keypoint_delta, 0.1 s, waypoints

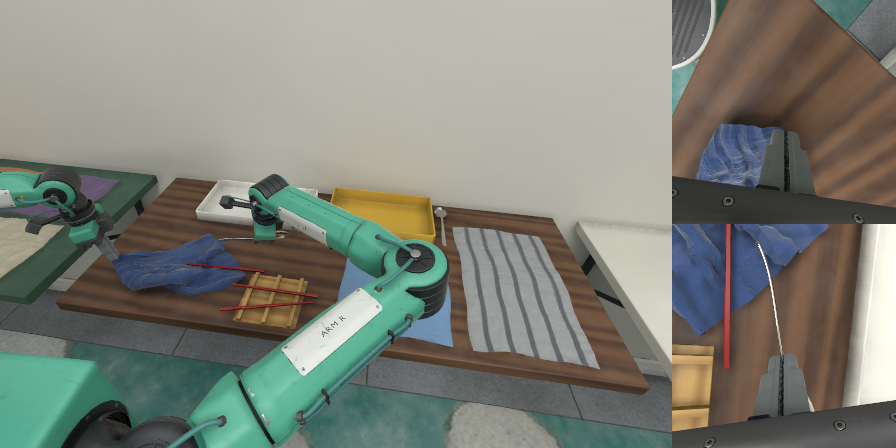R -182 612 708, -26 90 35, -14 -39 91, 2. L -543 627 644, 16 99 5, -32 1 95, 2. Base. Camera 698, 2 62 78, 100 -4 0

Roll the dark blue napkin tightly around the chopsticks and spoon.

R519495534513509470515518464 L500499500501501496498501505 B500501500
